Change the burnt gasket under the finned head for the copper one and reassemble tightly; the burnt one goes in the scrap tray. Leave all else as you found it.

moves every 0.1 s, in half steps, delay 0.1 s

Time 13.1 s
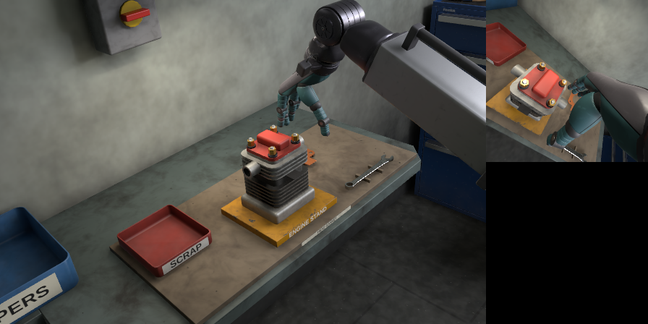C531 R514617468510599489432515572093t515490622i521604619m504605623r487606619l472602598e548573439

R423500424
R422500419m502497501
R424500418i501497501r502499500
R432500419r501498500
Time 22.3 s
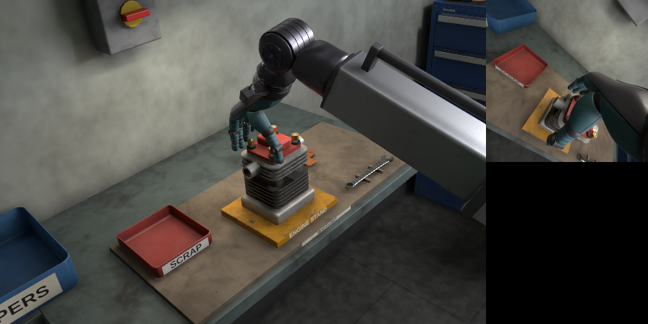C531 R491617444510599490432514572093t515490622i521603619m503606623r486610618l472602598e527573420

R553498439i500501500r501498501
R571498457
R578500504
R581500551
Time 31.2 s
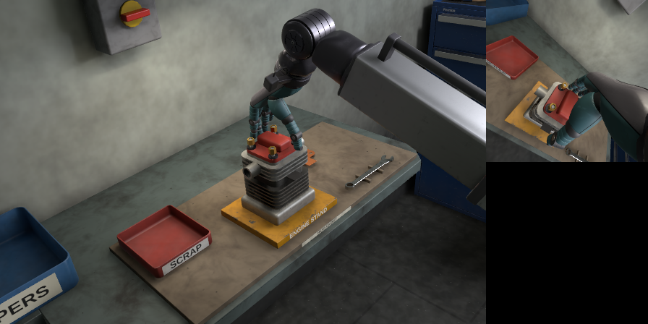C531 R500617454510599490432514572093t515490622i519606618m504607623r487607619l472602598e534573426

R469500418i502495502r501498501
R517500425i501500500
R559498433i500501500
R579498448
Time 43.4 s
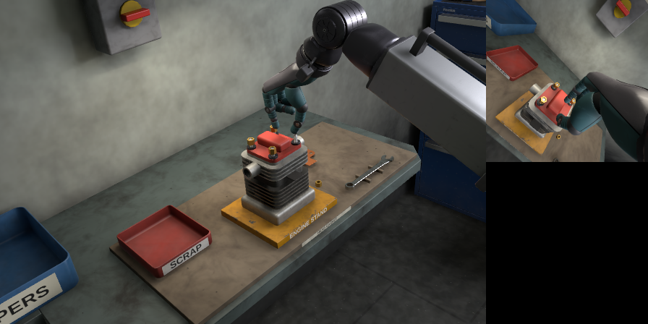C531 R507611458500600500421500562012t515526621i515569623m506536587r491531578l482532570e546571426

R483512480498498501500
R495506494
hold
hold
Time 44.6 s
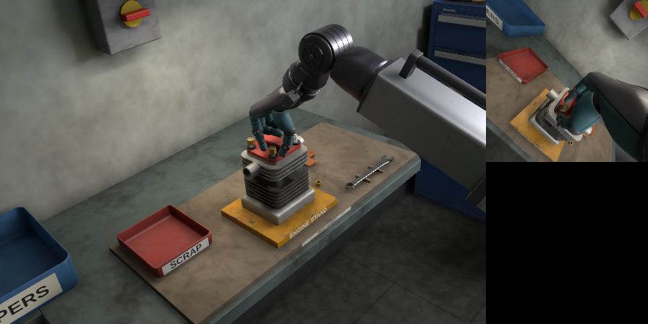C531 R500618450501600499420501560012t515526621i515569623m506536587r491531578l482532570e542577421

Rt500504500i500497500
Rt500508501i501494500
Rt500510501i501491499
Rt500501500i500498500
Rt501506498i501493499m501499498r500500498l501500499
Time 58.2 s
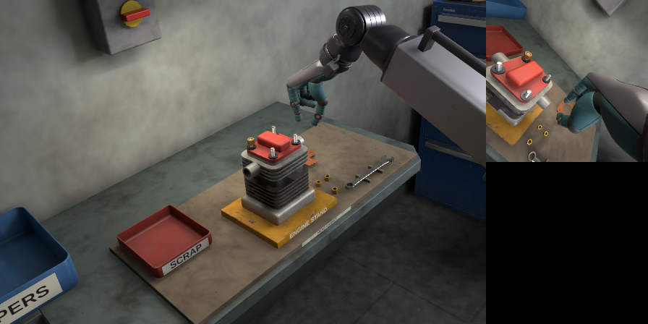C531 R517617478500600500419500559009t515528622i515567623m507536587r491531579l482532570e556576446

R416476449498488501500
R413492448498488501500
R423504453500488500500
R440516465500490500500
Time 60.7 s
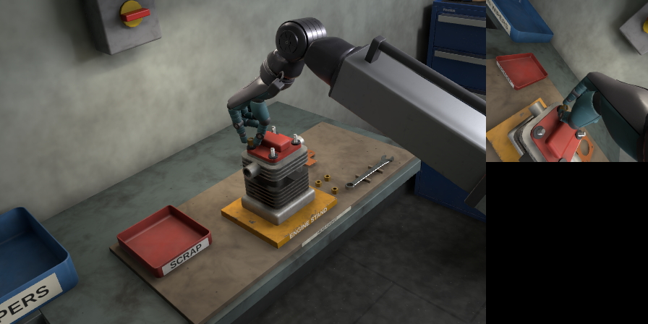C531 R490618460501600500410501544000t515536622i516563622m507536587r491531578l482532570e533576436

R503500503500484500500m500498496r500499496l502499496
R501498502500470500500t501512496i502489497m500498496r500499496l501499496
R501494502498464501500m500498496r500499496l501499496
R501492504498466501500m500499496r500499496l501499496
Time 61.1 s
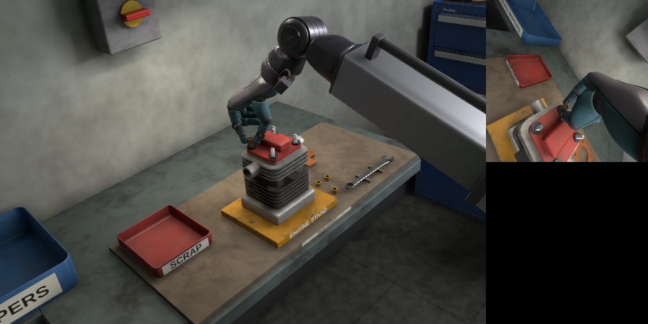C531 R490617460501600500405501530000t515538621i516561622m507534581r492530574l483531565e534576439

R503488503500478500500i501490498m500499496r500499496l501500496
R501482502m500499496r500499496l501500497
R501474502m500499496r500499496l500500497
R501470502m500499496r500499496
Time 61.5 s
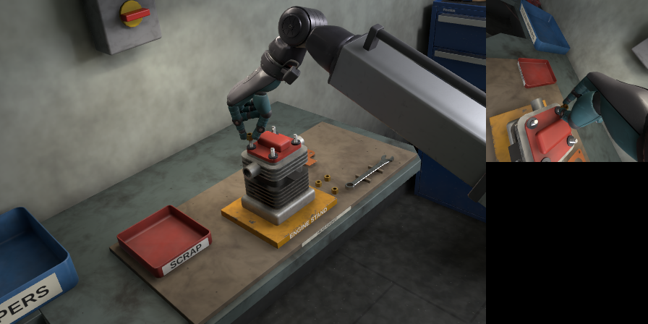C531 R490614460500600500401500517000t515539621i516561622m507533577r492529570l484530560e534574443

R501480502m500499496r500500496l500500498
R501492502
Rm500500497r500500497l500501499
hold
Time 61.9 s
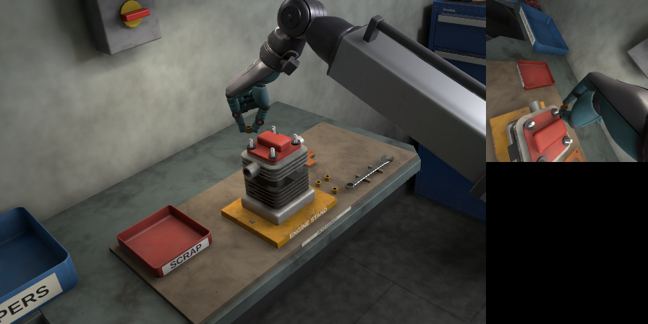C531 R490611460500600500401500517000t515538621i516561622m507532573r492528566l483530557e534570443

R502502499
R499504474500508500500t501510497i501492498m500501498r500501497
R495510446500516500500t501509497i501493498
R494522423500522500500t501508497
R493534413500528500500i501493498
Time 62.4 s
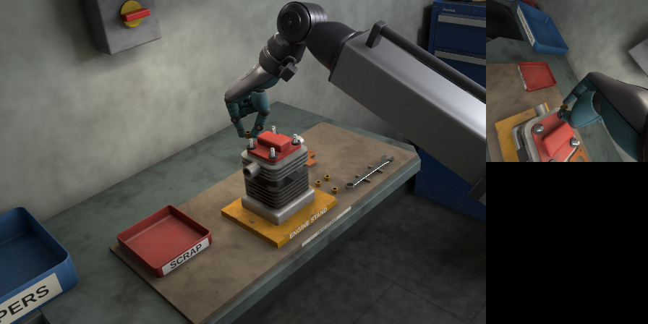C531 R489612456501600500402500521000t515538622i516562622m507532570r492529564l483531556e534571436

R493548413498530501500i501493499m500500501l501500501
R494560420498528501500t501507498r500500499l501500502
R495574433500528500500
R496582443500528500500
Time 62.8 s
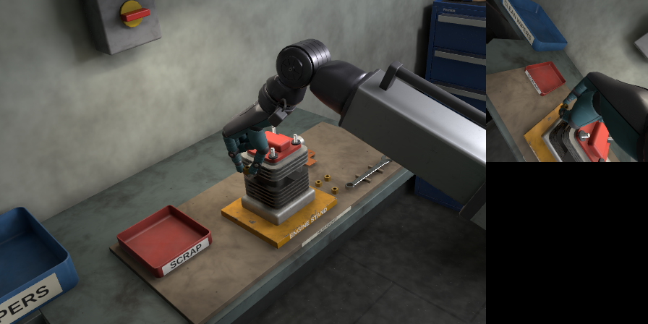C531 R488620438500600500409500540000t515539621i516563622m507533570r492529564l483531556e533581414

R496590456500530500500
R498596467500530500500i501494499m500500501r499501500
R499600480500528500500l501500502
R501598489500526500500
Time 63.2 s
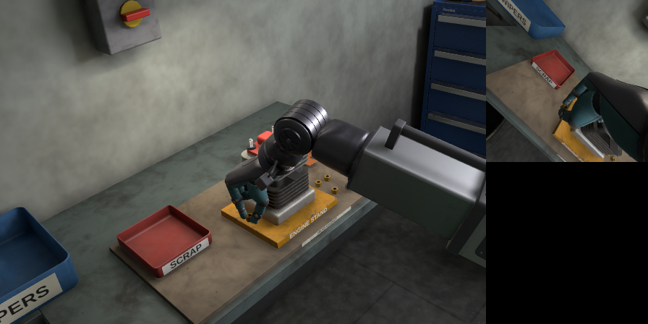C531 R487642425500600500421500562000t515538622i516562622m507533571r492529564l483531557e532598399

R502582496500520500500m500500501
R499560498500510500500t500506498i500496499r500500499l500500501
R498532501t500502500i500499500
R503512503t500499500i500501500m500500499r500500499l500500499
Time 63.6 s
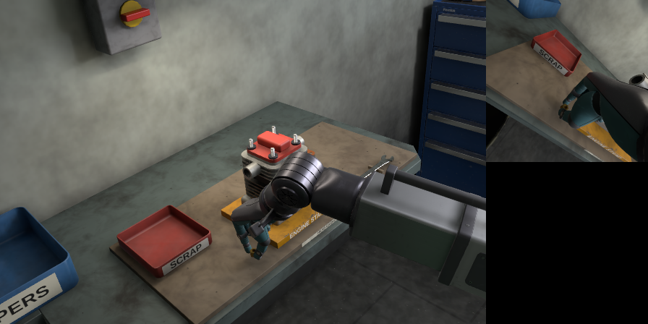C531 R487658423500600500431500572000t515538622i516562622m507533572r492530566l483531558e530613395

Rr500500499l501500500
Rt500498500r500500499
Ri500501500r499500500
Rt500495500i500503500r499500500
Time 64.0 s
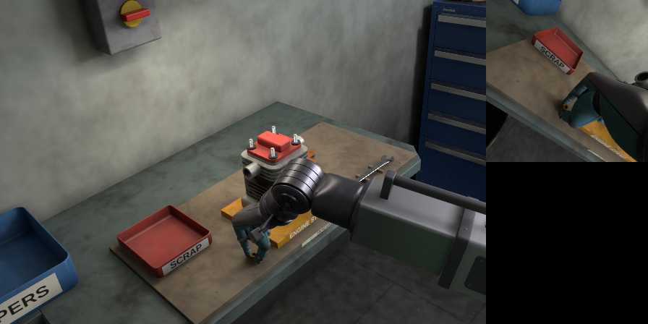C531 R487661423500600500431500572000t516538622i516564622m507533571r492529565l483531557e530614395

R501502502t499489500i499506500m500500504r500500503l500500504
Rt499487500i499506500m500501507r500501505l500500505
Rt499487501i499502500m500502507r500501506l500501509
Rt499487501i500501500m500502506r499502505l500501506
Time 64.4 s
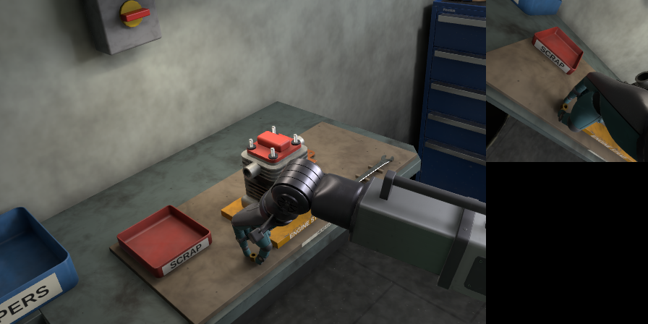C531 R487661423500600500431500572004t515532621i515568623m507533575r492530569l483531560e530614395

Rm500502505r500501503l499501505
Rt499491501r500501503
Rm499501503l500501502
Rt500496501m499501503r500500502l500501502
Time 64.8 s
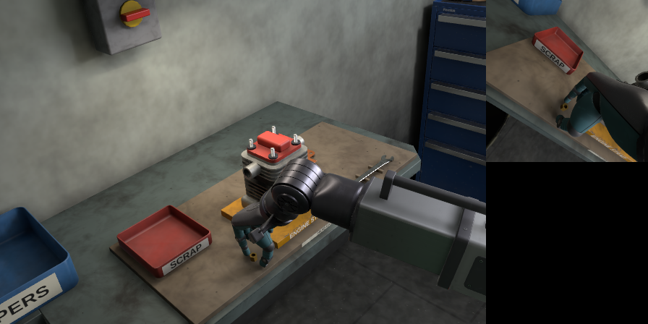C531 R487661423500600500431500572014t515523621i515569623m507535582r492531574l482532567e530614395

Rr500500503l501500504
Rt500498501m500501502
Rt500499501m500500502l500500501
Rl500500501
Rt500500501
Rt500501501m500500501
hold
Rt500502501
R500498503
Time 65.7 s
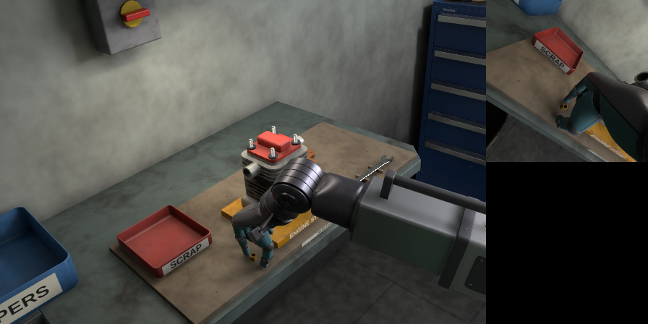C531 R487661423500600500431500572015t515523623i515569623m506536587r492532579l482532571e530614395

R501474504t500502500
R501442504
R502414509t500501499
R505400515t500501499
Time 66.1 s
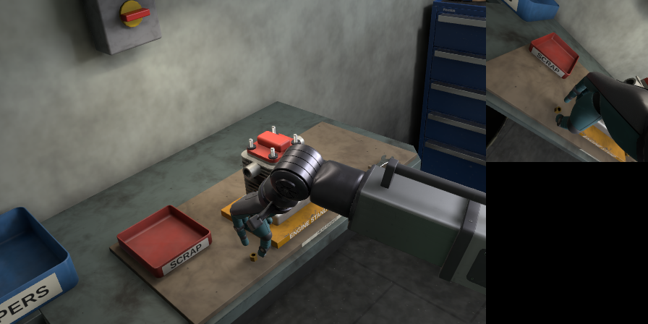C531 R487652424500600500431500572013t515525623i515569623m506536587r492532579l482532571e530609395

R510398523
R512400532
R517406544
R520412557
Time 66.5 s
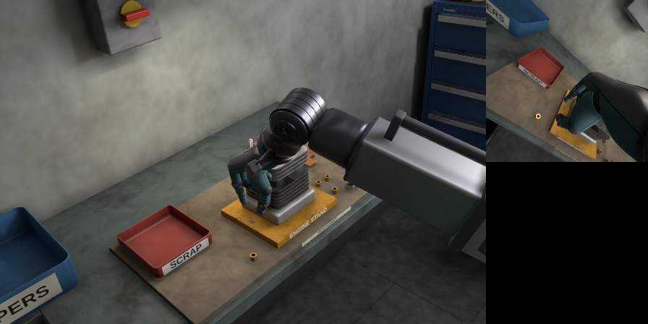C531 R488633428500600500431500572012t515526622i515569623m506536587r492532579l482532571e531591399

R525424568
R530436580
R533452590
R534466595
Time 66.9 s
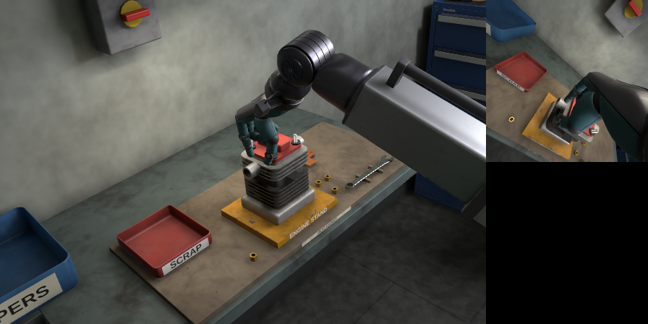C531 R494615444500600500431500572012t515526622i515569623m506536587r492532579l482532571e534576412

R531482582
R524494561
R513500536
R505500515
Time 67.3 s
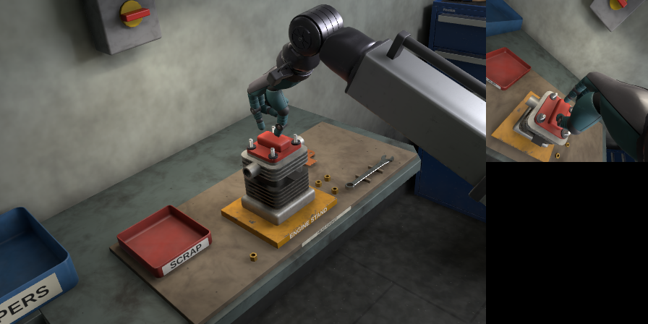C531 R500611460500600500431500572012t515526622i515569623m506536587r492532579l482532571e538571427

R503500503500502500500
hold
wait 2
Rt500493502i499510500m500503505r499500501
Rt499473503i500532496m498522521r498507513l500501503
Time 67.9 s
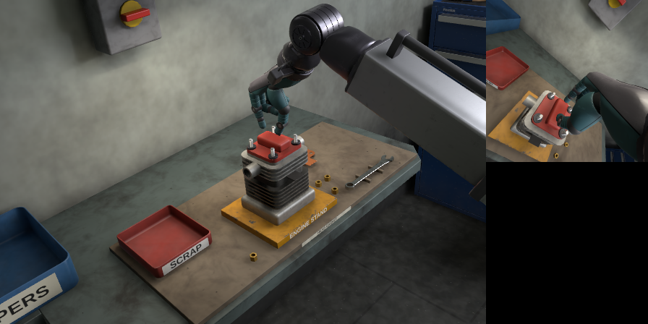C531 R500611460500600500431500573012t515526622i515569623m506536587r492532579l482532571e539571428

Rt499453495i500550484m497554527r495538534l494521526
Rt498449485i505551477m496580515r495581529l488557530
Rt499463483i504529482m498570499r496591506l486583506
Rt500480486i505513489m501546488r501565488l490569486
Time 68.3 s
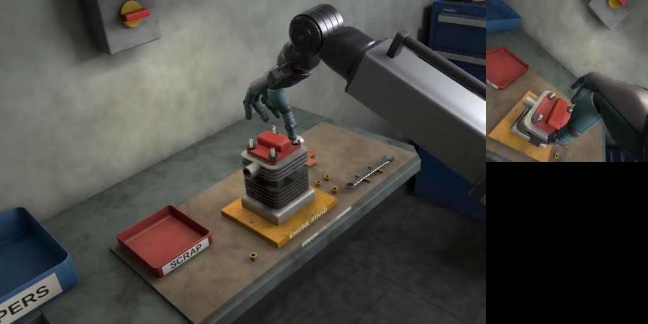C531 R500612460500600500431500573093t514483620i516617611m503585615r487566612l476551596e539571428

Rt502493493i503504495m502520490l496537480
Rt502497495r501509494l502511489
Ri501501499l501506492
R501502502t500501500i500498502m500499502r500498502l503499501
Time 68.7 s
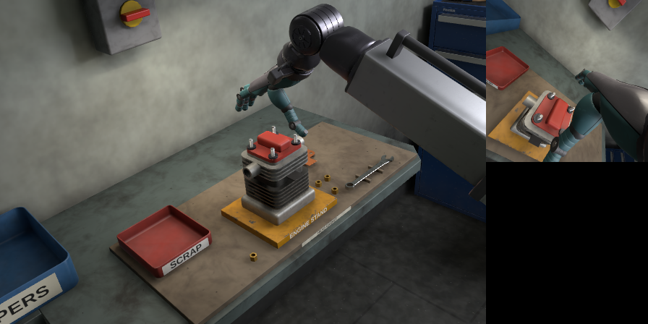C531 R500612460500600500431500573093t515464606i521630599m504631603r488631601l467620583e539571428

R500518503t500505503i500494505m500495505r500494505l503495506
R500536503500498500500t500508506i500491508m500491508r500491508l503491510
R501556504t500509508i500489509m500489509r500489509l501495506
R501566504t500511508i500489509m500489509r500490508l501496504
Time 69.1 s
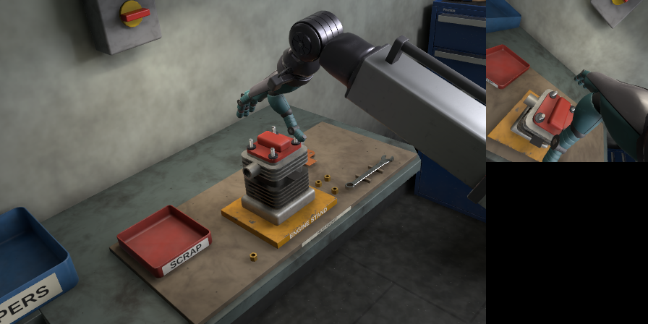C531 R500614460500600500431500573093t515466607i521627602m504629606r487628603l470618585e539575428

R500558503t500510508i500498501m500499500r500496503l501500500
R501542502t500499500i500501500m500499500r500499501l500499501
R501520502t500500499i500498502m500498502r500498501l500498501
Rt500500498
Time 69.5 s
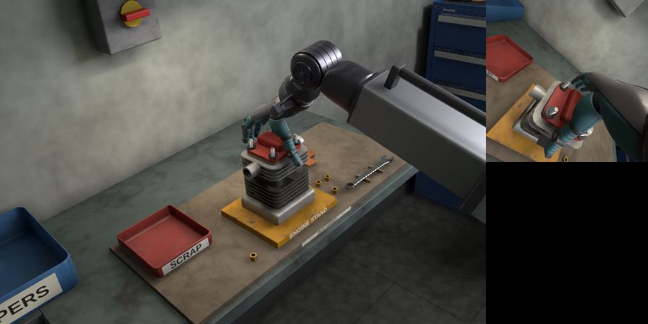C531 R499627461500600500431500572093t515478617i521618609m504620613r487619611l472614589e539585428

R501500502t500505502i500497501m500499500l500499501
Rt502514505i500492503m500496501r500495504l500496504
Rt501500500i500497501m500498501r500500501l500501499
Rt500501500i500495504m500494504r500497502l500498501
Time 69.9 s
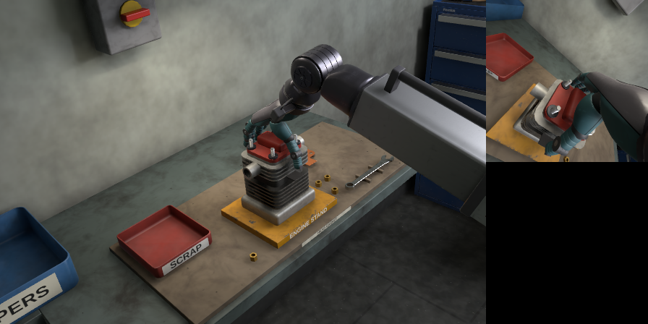C531 R500628461500600500431500572093t515479617i521615612m504617615r488617613l471612591e539586428

Rt500501501i500495505m500493506r500495503l500496503
Rt500507504i500491506m500490506r500491505l500492506
Rt500509504i500490505m500489504r500489504l500491506
Rt500508503i500498501m500494502r500493502l500492505
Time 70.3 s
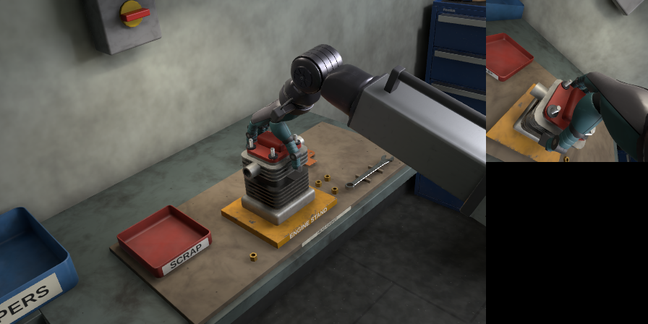C531 R499628461500600500431500572093t515485620i521607618m504609621r488610617l471606595e539586428

Rt500499499m500496500r500495501l500496502
Rt500501499i500495502m500498500r500498501l500498501
Rt501519502i500486504m500493501r500496501l501497502
Rt502536502i500478505m500489501r500495502
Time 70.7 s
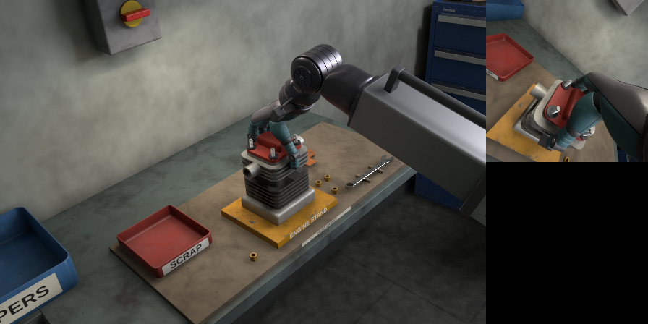C531 R499628461500600500431500572093t515487621i521606618m504603623r488604619l471599599e539586428

Rt502542501i500476505m500487501r500494502
R503498503t501542500i499474505m500484501
R501492502t501543499l500498501
R501482502
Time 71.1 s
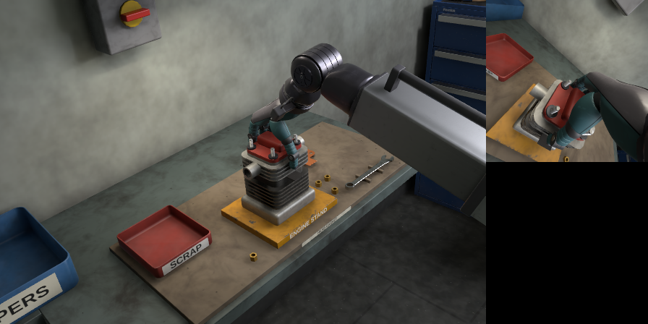C531 R500628461500600500431501572093t516490622i521604619m504601623r488603620l472596601e539586428

R501472502
R503468500
R503476500
R503478500
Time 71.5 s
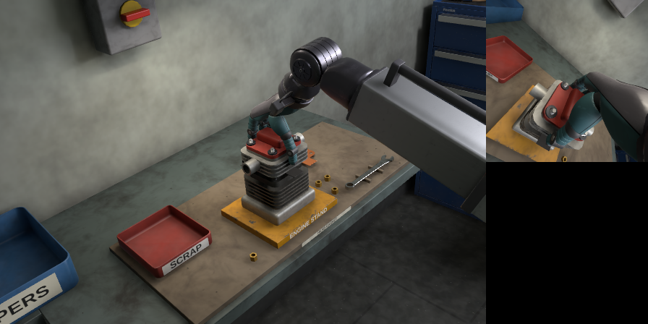C531 R499625461500600500431501572093t516490622i521603619m504601623r487602620l472595602e539583428

Rt499544498r501496501
hold
hold
hold
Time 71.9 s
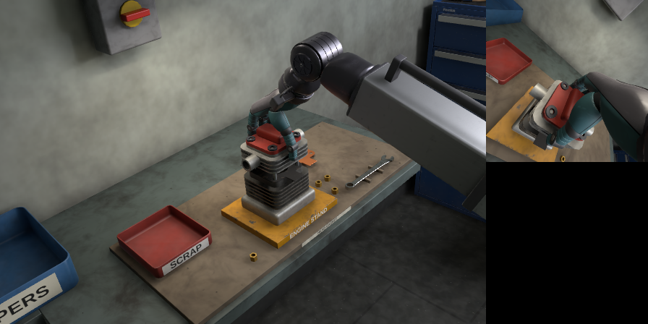C531 R500623461500600500431500572093t516490622i521603619m504601623r488603620l472595602e539581428

hold
R501484502
R501472502t498543498i500476504
R503456500
R503440500
R501426502
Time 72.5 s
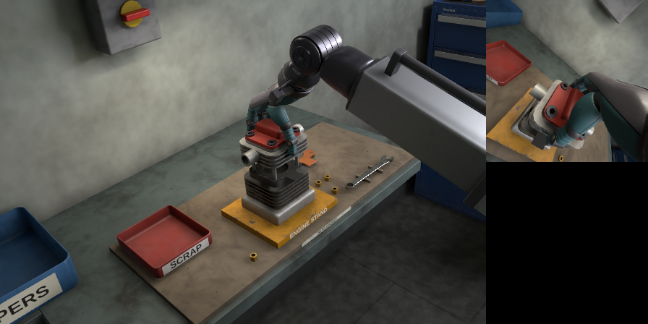C531 R499619461500600500431500572093t516491622i521603619m504601623r488603620l472595602e539578428

R505422503
R520442520
R538470541
R557490559t497542498i500474504m501484500r500494502
